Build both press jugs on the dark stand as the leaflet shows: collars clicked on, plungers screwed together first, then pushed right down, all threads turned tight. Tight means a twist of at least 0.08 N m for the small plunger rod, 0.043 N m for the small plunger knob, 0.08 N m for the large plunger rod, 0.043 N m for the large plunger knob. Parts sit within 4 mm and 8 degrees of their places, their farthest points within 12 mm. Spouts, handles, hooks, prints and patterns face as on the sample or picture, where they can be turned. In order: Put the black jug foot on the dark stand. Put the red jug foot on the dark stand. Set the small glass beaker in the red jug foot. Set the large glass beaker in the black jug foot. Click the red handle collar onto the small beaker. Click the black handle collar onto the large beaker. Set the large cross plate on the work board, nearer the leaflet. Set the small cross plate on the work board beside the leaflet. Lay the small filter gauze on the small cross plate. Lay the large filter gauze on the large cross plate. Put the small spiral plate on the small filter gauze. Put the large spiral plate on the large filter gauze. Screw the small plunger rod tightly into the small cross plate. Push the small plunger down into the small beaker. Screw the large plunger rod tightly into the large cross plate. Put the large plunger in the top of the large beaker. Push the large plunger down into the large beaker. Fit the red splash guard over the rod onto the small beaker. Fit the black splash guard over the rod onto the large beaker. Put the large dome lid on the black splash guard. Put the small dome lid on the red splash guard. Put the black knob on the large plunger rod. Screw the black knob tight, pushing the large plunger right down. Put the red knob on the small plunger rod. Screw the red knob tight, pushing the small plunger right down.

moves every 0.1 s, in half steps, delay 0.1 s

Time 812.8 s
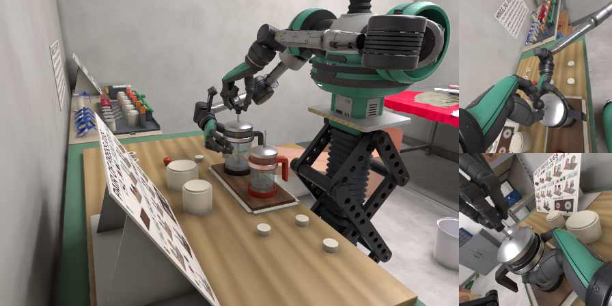C521 R505585492583534457454500411078t514500625i523596627m506592626r490543556l478541551e533563596 L508557493500600501584500445026t515474624i523433625m506433625r490460566l478461560e574507406

L500498500500536500500t500497499i500501500m500502499
L498498501500556500500t501485496i499506498m500506497r500500498l500499498
L500500500500574500500t502475491i498510496m500511495r500500497l501500497
L500500500500588500500t502472489i498513495m500512494l501499497
Rt502549492i502488501 L500498500500598500500t499474490r500500497l501499497
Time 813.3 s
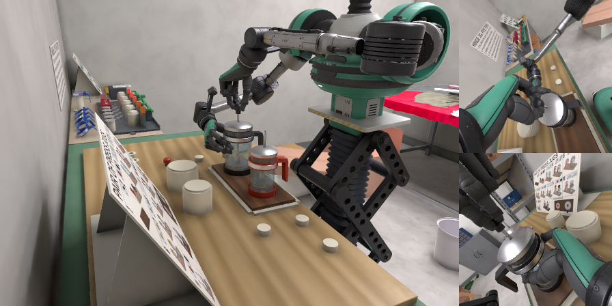C521 R505585492583534457454500411078t514500625i523596627m506592626r490543556l478541551e533564596 L508557492500600500550500413017t519469624i523435625m506437624r490460564l479461557e573509406

L500498500500606500500t497474490i499515495m500512495r500500497
L500500500500608500500t494476490m500511496l500500498e442518559
L500500500500610500500t492478491m500509496r500500497l500500498
L500500500500598500500t491480492i498513496m500508496l500500498
L502500499500580500500t490483494i498511497m500507498r500499497l500499498e455494561
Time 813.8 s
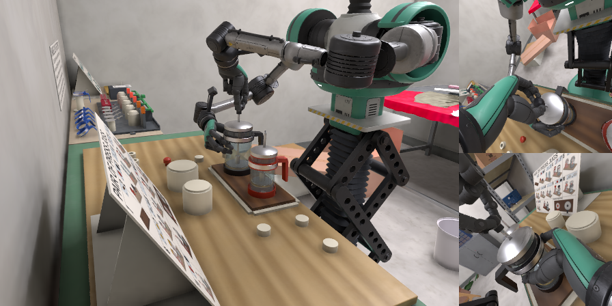C521 R505585492583534456453500412079t515500625i524596627m506591626r490543556l478541551e533563596 L508557492501600500458501409016t522468624i524435625m506438624r490460560l479460554e561516419

L502500499498550501500t491484495i498510498m500506498r500499497l500499498
Lt493485495i499509498
L502498499497506500500t494486496i499508498m500506498r500499498l500499499
Lt496488496i500505498m500505498
L500500500500500500500t496490497i499504499m500504499r499499499
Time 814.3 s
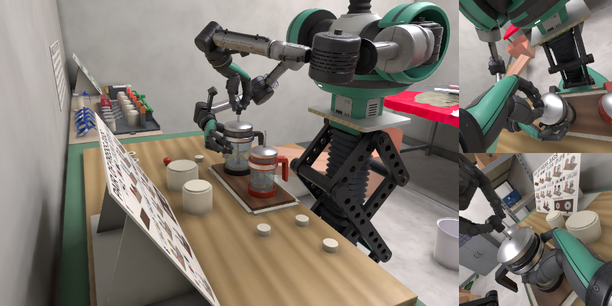C521 R505585492583534456453500411079t515500625i524596627m506591626r490543556l478541551e533564596 L508557492501600500433500426018t515470624i524436625m506437625r490458556l478458551e555515427

Lt495492497i499503499m500503499r499499499
Lt496493498i499503499
Lt498497499i500502499m500502499
Lt501500500i501500500m500500499r501501500
L500498500498494501500t501501500i500499500m500499500
L500498500500486500500t500501500i500498500m500498500
L500498500500470500500t500502500i500498500m500498500
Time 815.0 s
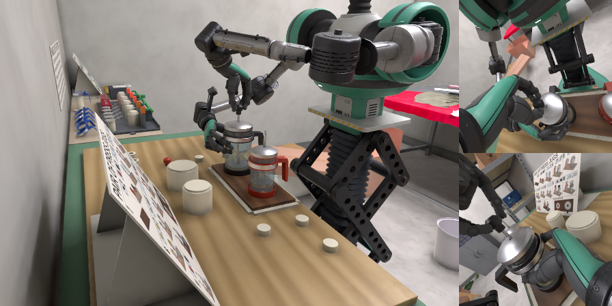C521 R505585492583534456454500411079t515500625i524596627m506591626r490543556l478541551e533563596 L508557492500600500434500425021t516471624i524435625m506436625r490458556l478458551e555515427

L503500500500450500500t500504500i500496500m500496500
L503500500500426500500t500504500i500496500m500495500r500501502l501502502e542500444
L501500502500406500500r500501506l500501503
L501498502501396502500t499502500r500501505l500502506e560484434
L501500502501392502500m501500500l500501504
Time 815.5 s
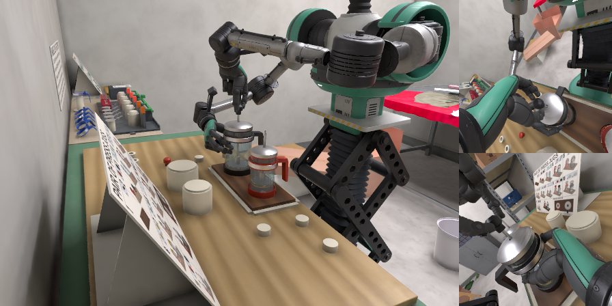C521 R505585492583534457454500411079t515500625i524596627m506591626r490543556l478541551e533563596 L508557492501600499483499401030t516475624i524430625m506430625r491459558l478459553e563515416

L500498500501396502500r499499504e548462457
L501498502501404502500l500500502
L501500502503412500500
L500502500503422500500r500500502
L500500500501442502500l501500501e498480501
